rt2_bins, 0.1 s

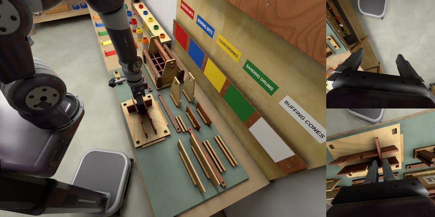R 275 -346 108, 0 0 -100, 88 48 0, 18. L 375 173 300, 0 0 -100, 0 100 0, 94. Base. Camera -134 -513 679, 55 7 -83, 13 -99 0

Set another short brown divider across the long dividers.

0 127 117 130 128 128 111 199 128 128 128 128 128 128 0 128 128 128
